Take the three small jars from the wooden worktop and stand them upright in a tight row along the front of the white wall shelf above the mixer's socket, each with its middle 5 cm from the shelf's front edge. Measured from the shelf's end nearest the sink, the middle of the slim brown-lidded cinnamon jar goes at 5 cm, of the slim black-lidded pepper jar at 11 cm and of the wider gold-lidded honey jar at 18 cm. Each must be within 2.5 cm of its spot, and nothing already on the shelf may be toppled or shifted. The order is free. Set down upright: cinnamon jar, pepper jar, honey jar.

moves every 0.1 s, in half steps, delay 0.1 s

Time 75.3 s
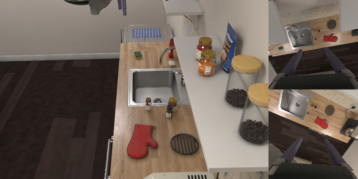C536 R480633608503600502529501404080e437594576 L543633659501600499491499400080e518597704

hold
R497502497 L503516497
R492504495 L506540493e500506506
R483508487e482500481 L509570490e496512508
R472510481e473496472 L514592486e498518505
R463514473e464496464 L518604485498502494500
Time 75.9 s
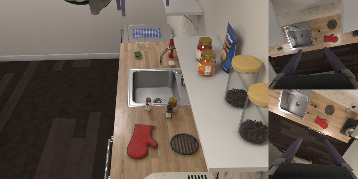C536 R478634606503600502529501404080e435594575 L544642658501600499491499400080e518598705

R454518468e453496458 L519604482495506487500
R448520464e446496456 L520594484492510477500
R446522462e444508459 L520580484490512472500
R446522462e446516464 L520568486488514466500
R448522464 L518560485487516464500
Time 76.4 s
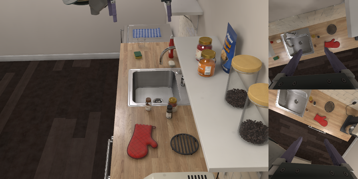C536 R466638598503600502530501404080e424594565 L549664654515599494484497401080e516604708

R452520467 L517556488487516464500
R457516469 L517552488487516464500
R466512476 L517550488487516464500
R477510483 L515548488487516464500
R486506490 L513548489490514466500
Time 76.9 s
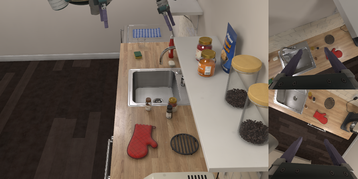C536 R456642591503600502529501404080e412598559 L553677651541589481470494405080e513607713

L513548489490514466500
L511550490487516464500
L509550495487516464500
L502552499487516464500
L496550508489516464500
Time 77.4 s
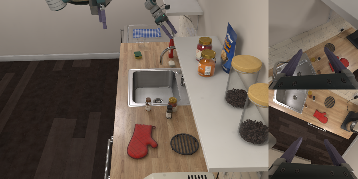C536 R455643590503600502529501404080e410598558 L555689649561572467457495410080e512613714

L484538521490516467500
L473518531492514471500
L474500527492508479500
L486496514
hold
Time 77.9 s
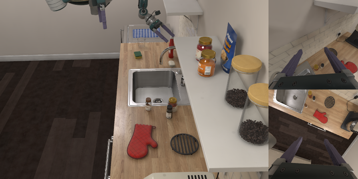C536 R455643590503600502529501404080e410598558 L551695654571554456447500415080e508620716

hold
L500500500
R500502500
R500506500 L500506500
R500516500e500516500 L500516500e499516503
R500528500e500528500 L500528500e499530503
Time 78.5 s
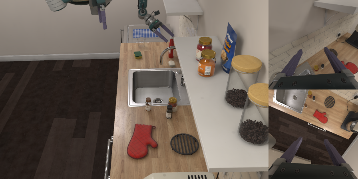C536 R455643590503600502529501404080e410598558 L551696655572554456447500415080e507620716

R500540500e500542500 L500540500e499542504
R500550500e500548500 L500548500e498548501
R500560500e500554500 L500560500e499556496
R500558500e500552500 L500558500e499554496
R500552500e500550500 L500554500e499552498
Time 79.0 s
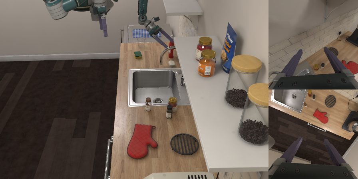C536 R455655590503600502529501404080e410608558 L551707655572554456447500415080e507630716

R500546500e500546500 L500546500e500546500
R500544500e500546500 L500544500e501544502
R500546500e500546500 L500546500e501544502
R500548500e500548500 L500548500e500546500
R500546500e500546500 L500546500e500546500
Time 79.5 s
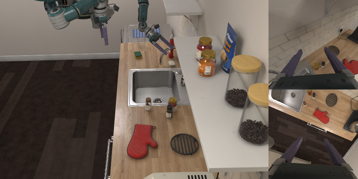C536 R455666590503600502529501404080e410620558 L551719655572554456447500415080e507642716

R500546500e500546500 L500546500e500546500
R500544500e500546500 L500544500e501546502
R500550500e500550500 L500550500e500548500
R500546500e500548500 L500546500e501546502
R500548500e500548500 L500548500e500548500
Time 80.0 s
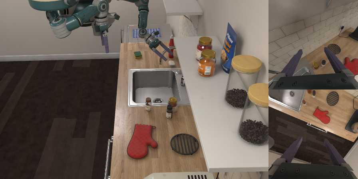C536 R455678590503600502529501404080e410631558 L551730655572554456447500415080e507653716

R500548500e500548500 L500548500e500548500
R500550500e500548500 L500548500e500548500
R500548500e500548500 L500548500e500548500
R500546500e500548500 L500548500e501546502
R500544500e500546500 L500544500e501546502
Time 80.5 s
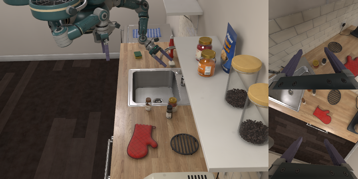C536 R455689590503600502530501404080e410642558 L551741655572554456447500415080e507665716

R500538500e503544501 L500538500e501542504
R500528500e503532501 L500528500e499530504
R500516500 L502516499e501518502
R500506500 L500506500
hold
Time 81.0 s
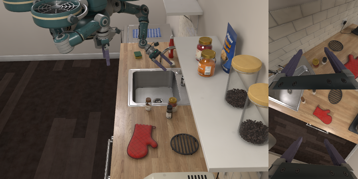C536 R455696590503600502529501404080e410651558 L551748655572554456447500415080e507673717

hold
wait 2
R500508500e500506500 L500508500e500506500
R500518500e500516500 L500518500e500516500
R500530500e500528500 L500530500e500530500
R500540500e500540500 L500540500e501540502
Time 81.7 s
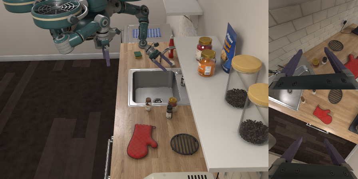C536 R455697590503600502529501404080e410652558 L551750655572554456447500415080e507674716

R500550500e500550500 L500550500e500550500
R500558500e500556500 L500558500e499556498
R500560500e500556500 L500560500e499558496
R500558500e500554500 L500560500e499556496
R500550500e500548500 L500550500e500548500
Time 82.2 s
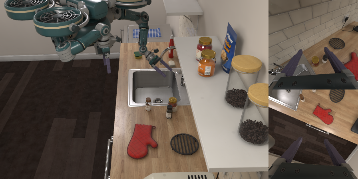C536 R455709590503600502529501404080e410664558 L551762655572554455447500415080e507686716

R500548500e500548500 L500546500e501546502
R500552500e500550500 L500550500e500550500
R500550500e500550500 L500550500e500550500
R500548500e500550500 L500550500e500550500
R500548500e500550500 L500548500e501548502
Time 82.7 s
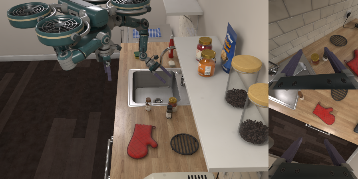C536 R455722590503600502529501404080e410676558 L551774655572554456447500415080e507698716

R500552500e500552500 L500552500e500552500
R500552500e500552500 L500552500e500552500
R500552500e500552500 L500552500e498552501
R500548500e500548500 L500548500e498548501
R500544500e500544500 L500544500e500544500
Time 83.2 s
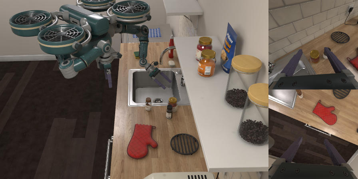C536 R455734590503600502529501404080e410688558 L551786655572554456447500415080e507710716

R500542500e500544500 L500544500e500542500
R500542500e500542500 L500542500e501542502
R500544500e500544500 L500544500e501544502
R500542500e502544499 L500542500e501542504
R500534500e503540501 L500536500e501538504
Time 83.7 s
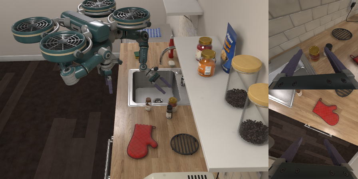C536 R455744590503600502530501404080e410699558 L551797655572554456447500415080e507721716

R501524502e503528501 L500522500e501524504
L500510500
R500504500
hold
hold
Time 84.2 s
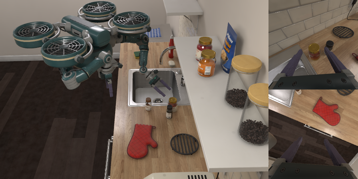C536 R455749590503600502529501404080e410704558 L551801655572554456447500415080e507726717

hold
L514518491
L527538480
L538558471
L539568473
L538570476
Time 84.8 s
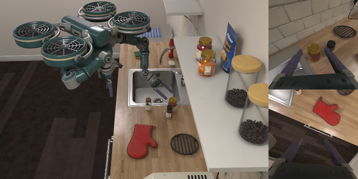C536 R455749590503600502529501404080e410704558 L555807652572553455447500415080e507732712

L535564479
L529556481
L526548484
L519538489
L514528493
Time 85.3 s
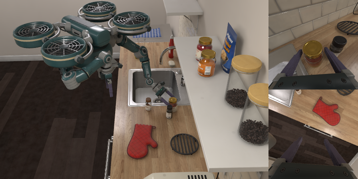C536 R455749590503600502529501404080e410704558 L563822646572553455447500415080e504744700

L507518495
L504508499
hold
L501500502500500500460
L500500500500500500460
